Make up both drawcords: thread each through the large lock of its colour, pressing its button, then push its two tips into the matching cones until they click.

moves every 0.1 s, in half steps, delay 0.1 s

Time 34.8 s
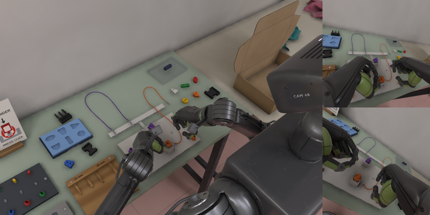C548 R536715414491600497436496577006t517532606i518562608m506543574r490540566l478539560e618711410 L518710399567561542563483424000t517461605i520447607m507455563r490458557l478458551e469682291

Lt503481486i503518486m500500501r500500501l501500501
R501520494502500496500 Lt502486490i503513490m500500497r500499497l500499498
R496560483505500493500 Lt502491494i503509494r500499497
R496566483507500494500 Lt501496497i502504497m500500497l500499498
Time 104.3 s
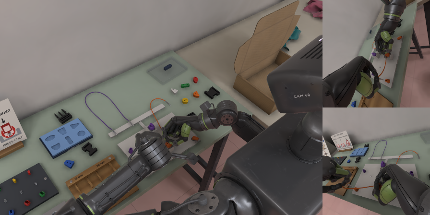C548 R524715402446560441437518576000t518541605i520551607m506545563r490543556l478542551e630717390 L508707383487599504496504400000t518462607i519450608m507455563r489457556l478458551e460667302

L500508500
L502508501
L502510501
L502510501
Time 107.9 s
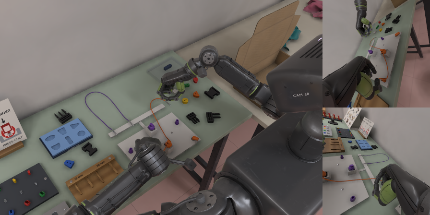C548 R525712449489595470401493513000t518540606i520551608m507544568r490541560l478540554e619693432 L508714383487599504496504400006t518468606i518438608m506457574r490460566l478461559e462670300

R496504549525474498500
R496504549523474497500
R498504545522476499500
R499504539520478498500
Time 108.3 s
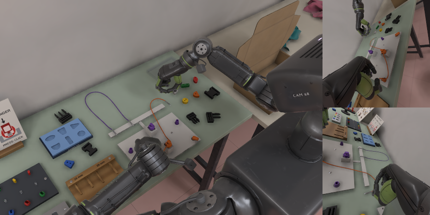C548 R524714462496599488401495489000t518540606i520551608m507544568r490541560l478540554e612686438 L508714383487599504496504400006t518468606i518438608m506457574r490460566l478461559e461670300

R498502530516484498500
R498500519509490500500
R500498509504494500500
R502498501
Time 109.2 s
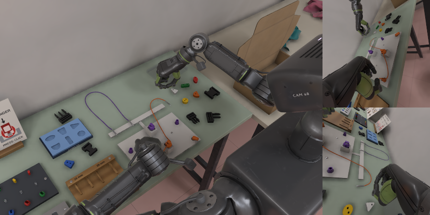C548 R523715467498600495402497480000t518540606i520551608m507544568r490541560l478540554e609683439 L508714383488599504496503400003t518466606i518441608m506457574r490460566l478461559e461670299

L494498499501502487500i500505500
L496496500500500489500i500505500
L496496498500500491500t499499500i500505500
L498498499500500491500t500497500
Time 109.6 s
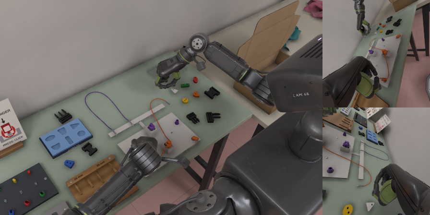C548 R523715467498600495402497480000t518540606i520551608m507544568r490541560l478540554e609683439 L507714383497600504495504400000t518463606i519447608m506457574r490460566l478461559e461667295

L498498499
L498502499t500496500
L500508500t500496500
L503512499t500499499i500503498
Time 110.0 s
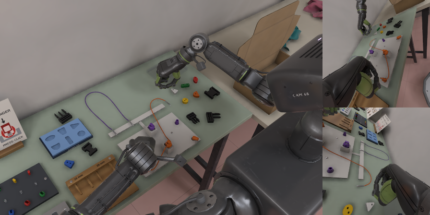C548 R523715467498600495402497480000t518540606i520551608m507544568r490541560l478540554e609683439 L506714383500600504496504400000t518461606i519448608m506457574r490460566l478461559e461667294

L503510499t501498498i501504498m500500498r500500498l501499498
Rt500502499 Lm500500497r500500497
Lt500498499m500500497r500500497l501500497
Lt500498499m500500497r500500497l500500498
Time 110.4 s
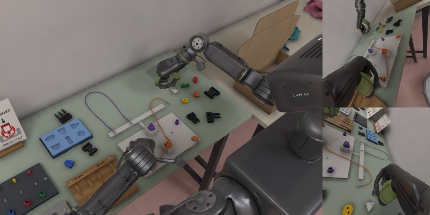C548 R523715467498600495402497480000t517540606i520551608m507544568r490541560l478540554e609683439 L506716383500600504496504400000t518460606i520449608m507456571r490460564l479460557e461668294

hold
L501500498m500500498r500499498l500499499
L501504498
L503508499
L503508499
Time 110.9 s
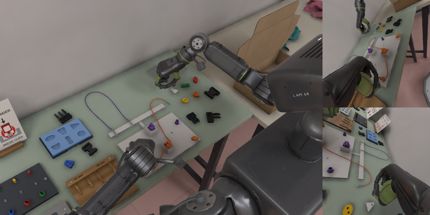C548 R523715467498600495402497480000t517540605i520551608m507544568r490541560l478540554e609683439 L506717383500600504496504400000t518460606i520449608m507456568r490459561l479460555e461669294

L503508499t500498499i500502499
L501508498
L503508499501500498500i500501499
L501510498t501490494i502509494
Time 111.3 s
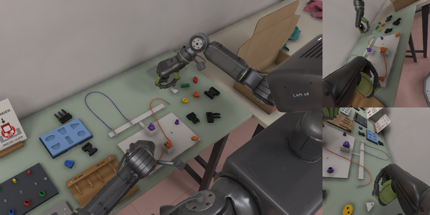C548 R523715467498600495402497480000t517540605i520551608m507544568r490541560l478540554e609683439 L506719383500600504495504400000t517461606i519449607m507456568r490459561l479460555e462669294

L501512498t503482489i504517488m500500499r500500499l500500499
L501516498t504478485i505520485m500500498r500499497l500499498
L499520497m500500497
L499522497m500500497r500499497l500499498
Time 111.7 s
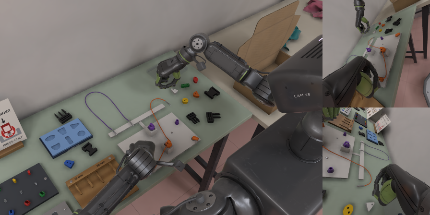C548 R523715467498600495402497480000t517540605i520551608m507544568r490541560l478540554e609683439 L506720383501600505495505400000t517460605i520450606m507456566r490458559l478459553e462670294

L499526497l500499498e501502503
L499530497m500499498r499499498
L498498499e501506498
L499498497e503506499
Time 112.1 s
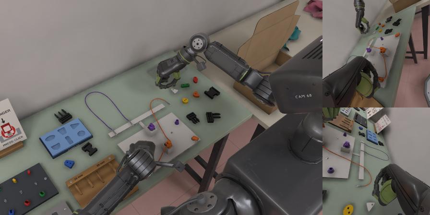C548 R523715467498600495402497480000t517540605i520551608m507544568r490541560l478540554e609683439 L506720383501600505495505400000t517460605i520450606m507456564r490457556l478458551e462669294

L502502501500500500500m500499499
Lt504478484i505520483
hold
hold
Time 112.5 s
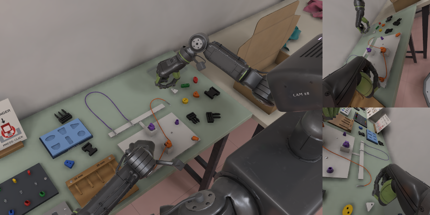C548 R523715467498600495402497480000t517540605i520551608m507544568r490541560l478540554e609683439 L506719383501600504495504400000t517459606i520450607m507455563r489457556l478458551e462670294

R499504497500492500500t500500499i500499499m500500501l501500501 L502498496
R497510497500482500500t500497500i499504500m500499503r500500502l501500502 L502492496497500501500
R495514496500474500500t500493501i499510500m500499505l500500503 L501482498
R496516494500470500500t500492502i498511501m500500505r500500502l500500503 L501472498t504479486i505519485l500500499
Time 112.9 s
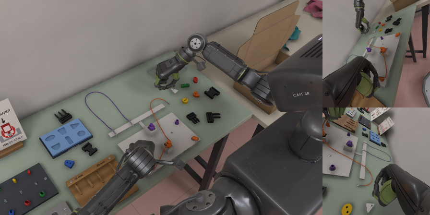C548 R523717467498600495404497471000t517538605i519554607m507543570r490541562l479540556e607683439 L506718383501600503496503400000t517459606i520450607m507455563r489457556l478458551e462669294

R495518491500468500500t500494501m500500502r500500502 L501462498t504478484i505520483
R494518493502468501500m500500502r500500502 L501456498
R494520493500468500500i500501500r500500502l500500501 L503460499t503484490i503513490l501500500
R495518496500468500500 L503468499m500501501r500500501l501501501
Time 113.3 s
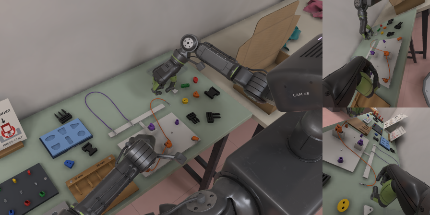C548 R521722465499600495414497449007t517531606i518563608m507543574r490541564l479540558e601680439 L506710383501600503496503400000t517459606i519450608m507455563r489457556l478458551e460666295

R495518496500470500500r500499501l500499501 L501480498t503483489i503514489m500501502
R496516494502474501500r500499501 Lt503486491i503512491m500500499r500499498l500500499
R495516496502482501500 L503498499t502490493i502508493m500499497l500499498
R496516498500490500500 Lt501494495i501505496
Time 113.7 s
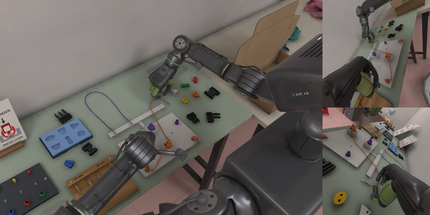C548 R520726464500600495427497432008t517531606i518563608m507543574r490541566l478539560e592676439 L506707383501600503496503400000t517459606i519450608m507455563r490457556l478458550e460664295

R498510499i500499500 Lt501496497i501503498m500499497r500499498l500499498
Lt501500499i501499500m500499499l500499499
Lt501500499m500501503r500501502l501501502
Lm500502505r500502504l501502504
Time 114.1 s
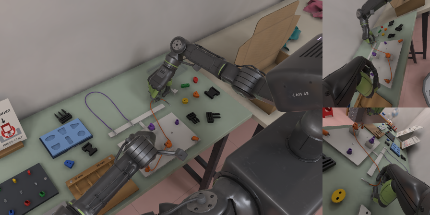C548 R519728464501600494429497430007t517531606i518563608m507543574r490540566l478539560e589674438 L506707383501600503496503400000t517460606i520448607m507454560r490456554l477457549e460665296

Lm500502505r500502505l501502504
Lm500501504l501501503
Lr500500502l501501502
R503498497 Lm500500502r500500501
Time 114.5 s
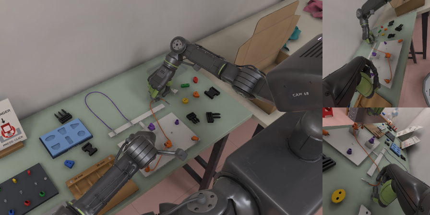C548 R519728464501600495429497430007t517531606i518563608m507543574r490540566l478539560e589674438 L506707383501600503496503400000t517460605i520448607m507456566r490458559l479460554e460665296

Ll500500501
Lt500499499i499501499
Lr500500501
Lt500498500
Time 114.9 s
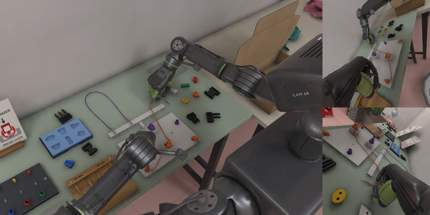C548 R520728464501600495429497430007t517531606i518563608m507543574r490540566l478539560e589675438 L506707383501600503496503400000t517460605i520448607m507456568r490458560l478460554e460665296

Li500501500
R500502500
R500504500
R500506500 Li501502499
R500504500
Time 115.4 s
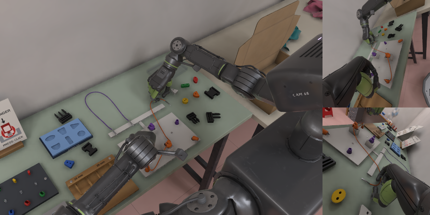C548 R519729464501600494429497430007t517531606i518563608m507543574r490540566l478539560e588674438 L506707383501600503496503400000t517460606i519448607m507456568r490458561l478460555e460665296

R500504500
R500504500 Li500502499
R501506498
R503498499t500501500
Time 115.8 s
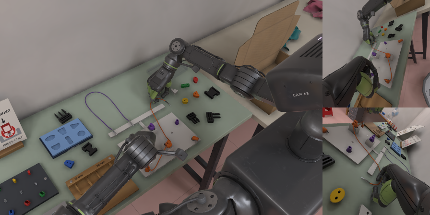C548 R519730465501600495429497430007t518531606i518562608m507543574r490540566l478539560e587674438 L506707383501600503496503400000t517460606i520448607m507456568r490458561l478460555e460665296

hold
hold
hold
R503498497
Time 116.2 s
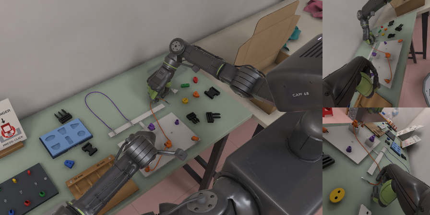C548 R519730465501600495429497430006t517532606i518562608m507543574r490540566l478539560e587674438 L506707383501600503496503400000t517460606i520448607m507456568r490458561l478460555e460665296

hold
Rt500503500i500496500
Rt500504500i500495500
R503500499t500504500i501495500
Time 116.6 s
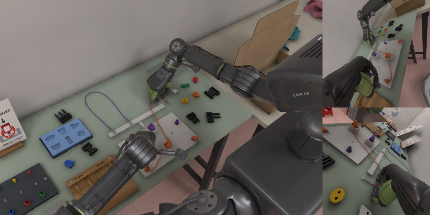C548 R519730465501600495429497430004t517533606i518560608m507543574r490540566l478539560e587674438 L506707383501600503496503400000t517460606i520448607m507456568r490458561l478460555e460665296

Ri501495500
Rt500502500i501495500
Ri500495500
Rt500499500i500499500
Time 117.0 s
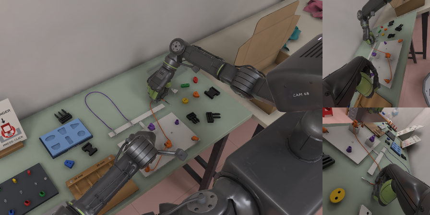C548 R519730465501600495429497430000t518537606i519553608m507543574r490540566l478539560e587674438 L506707383501600503496503400000t517460606i520448607m507456568r490458561l478460555e460665296

R503500499t500502498i500497498m500500498r500500499l501500499
Rt501506497i501494497m500500497r500500497l501500497
Ri501494497m500500497
Rt501505498i501495498m500500497r500500497l501500497
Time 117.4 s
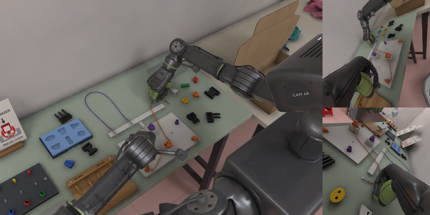C548 R519730465501600495429497430000t518538605i519551607m507543572r490540564l479539558e587674438 L506707383501600503496503400000t517460606i520448607m507456568r490458561l478460555e460665296

R503500497t500506497i501494497m500500497r500500497l501501497
Rm500500497
R503500499m500500497r500500497l500500498 Li500501499
Rm500500497l500500498
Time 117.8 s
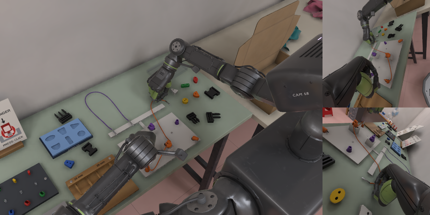C548 R519730465501600495429497430000t518538605i519551607m507543568r490540560l479540554e587674438 L506707383501600503496503400000t517460606i520448607m507456568r490458561l478460555e460665296

Rm500500497r500501497l500500498
Rm500500497l500501498
hold
Rm500501498r499501499l500501499
Rl500501499
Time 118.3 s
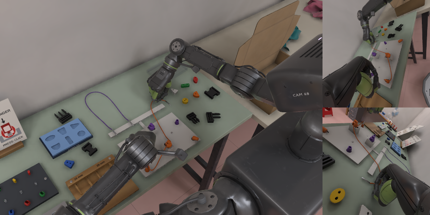C548 R519730465501600495429497430000t518538605i519551607m507544564r490541557l479541552e587674438 L506707383501600503496503400000t517460606i519448607m507456568r490458561l478460555e460665296

Rm500501499r499501499
Rr500501499
Rr500501499
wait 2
R503492499
R503484499
R503468499t501507497
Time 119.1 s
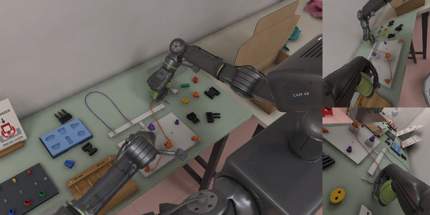C548 R519730465501600495429497430000t518538605i519551607m507545563r490543556l478541551e588674438 L506707383501600503496503400000t517460606i519448607m507456568r490458561l478460555e460665296

R503452497
R503438497
R503430497i501494496
R503432499
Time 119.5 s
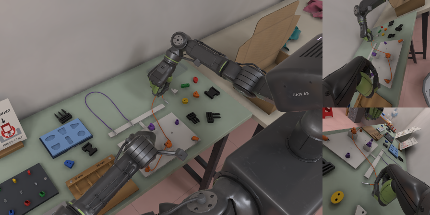C548 R519719464501600495429497430000t518539606i519551607m507545563r490543556l478541551e590672440 L506707383501600503496503400000t517460606i519448607m507456568r490458561l478460555e460665296

R501440498
R501454498
R503468497
R503482499
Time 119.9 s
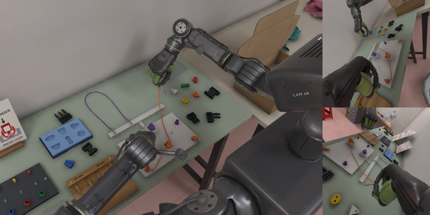C548 R519708465501600495429497430000t518539606i519551607m507545563r490543556l478541551e591670441 L506707383501600503496503400000t517460606i519448607m507456568r490458561l478460555e460665296

hold
hold
hold
hold
